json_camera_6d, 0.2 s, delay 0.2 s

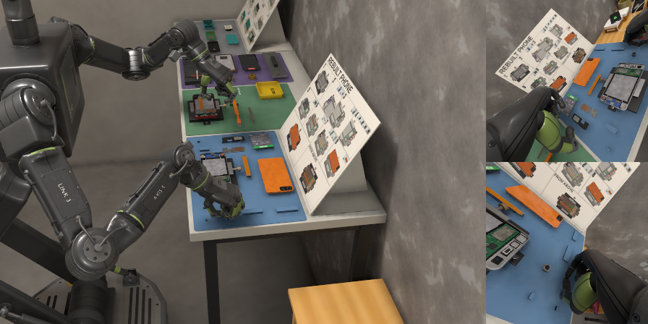R -42 142 1328, 2 83 56, 100 -7 7, 0, tips 17 36 106, 19 56 108, 6 44 68, -10 40 60, -21 39 54. L -74 -176 1548, 1 83 56, -93 -20 31, 25, tips 16 -19 106, 17 -75 108, 7 -44 75, -10 -40 66, -21 -39 59. Base. Camera 868, -1 -83 -56
{"right": {"position": [-0.042, 0.142, 1.328], "rotation": [-0.096, -0.556, 0.825, 0.995, -0.071, 0.067], "gripper": 0.000, "thumb": [0.017, 0.036, 0.106], "index": [0.019, 0.056, 0.108], "middle": [0.006, 0.044, 0.068], "ring": [-0.010, 0.040, 0.060], "little": [-0.021, 0.039, 0.054]}, "left": {"position": [-0.074, -0.176, 1.548], "rotation": [-0.368, 0.525, -0.768, -0.930, -0.199, 0.309], "gripper": 0.025, "thumb": [0.016, -0.019, 0.106], "index": [0.017, -0.075, 0.108], "middle": [0.007, -0.044, 0.075], "ring": [-0.010, -0.040, 0.066], "little": [-0.021, -0.039, 0.059]}, "base": [0.000, 0.000, 0.000]}

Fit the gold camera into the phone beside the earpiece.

{"right": {"position": [-0.043, 0.122, 1.321], "rotation": [-0.096, -0.556, 0.826, 0.995, -0.071, 0.067], "gripper": 0.001, "thumb": [0.018, 0.039, 0.105], "index": [0.019, 0.053, 0.106], "middle": [0.006, 0.044, 0.065], "ring": [-0.010, 0.040, 0.059], "little": [-0.021, 0.040, 0.052]}, "left": {"position": [-0.074, -0.176, 1.548], "rotation": [-0.368, 0.524, -0.768, -0.930, -0.199, 0.309], "gripper": 0.025, "thumb": [0.016, -0.020, 0.107], "index": [0.016, -0.075, 0.108], "middle": [0.007, -0.044, 0.075], "ring": [-0.010, -0.040, 0.066], "little": [-0.021, -0.039, 0.059]}, "base": [0.000, 0.000, 0.000]}
